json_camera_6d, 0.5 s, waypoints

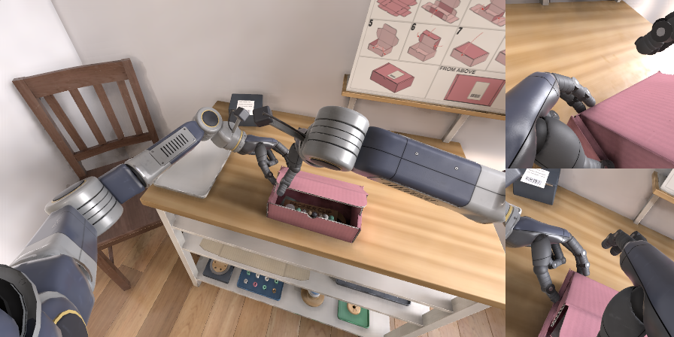R 81 -4 548, -24 57 78, 35 -70 62, 96, tips 15 -36 106, 21 130 107, 4 130 108, -13 131 105, -31 125 83. L 79 10 661, 55 84 3, -66 45 -61, 66, tips 15 -6 125, 24 -87 125, 6 -87 126, -10 -41 66, -22 -39 59. Base. Head 12 46. Camera 1335, 0 -69 -72
{"right": {"position": [0.081, -0.004, 0.548], "rotation": [-0.904, -0.427, 0.031, 0.351, -0.699, 0.624], "gripper": 0.096, "thumb": [0.015, -0.036, 0.106], "index": [0.021, 0.130, 0.107], "middle": [0.004, 0.130, 0.108], "ring": [-0.013, 0.131, 0.105], "little": [-0.031, 0.125, 0.083]}, "left": {"position": [0.079, 0.010, 0.661], "rotation": [0.521, -0.313, -0.794, -0.657, 0.448, -0.607], "gripper": 0.066, "thumb": [0.015, -0.006, 0.125], "index": [0.024, -0.087, 0.125], "middle": [0.006, -0.087, 0.126], "ring": [-0.010, -0.041, 0.066], "little": [-0.022, -0.039, 0.059]}, "base": [0.000, 0.000, 0.000], "head": [0.208, 0.803]}

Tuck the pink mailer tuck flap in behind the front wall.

{"right": {"position": [0.087, 0.010, 0.575], "rotation": [-0.904, -0.427, 0.029, 0.386, -0.783, 0.489], "gripper": 0.096, "thumb": [0.015, -0.036, 0.106], "index": [0.021, 0.130, 0.107], "middle": [0.004, 0.130, 0.108], "ring": [-0.013, 0.131, 0.105], "little": [-0.031, 0.124, 0.084]}, "left": {"position": [0.079, 0.011, 0.661], "rotation": [0.521, -0.314, -0.794, -0.656, 0.447, -0.607], "gripper": 0.067, "thumb": [0.015, -0.006, 0.125], "index": [0.024, -0.087, 0.126], "middle": [0.006, -0.088, 0.126], "ring": [-0.010, -0.041, 0.067], "little": [-0.021, -0.039, 0.059]}, "base": [0.000, 0.000, 0.000], "head": [0.207, 0.803]}
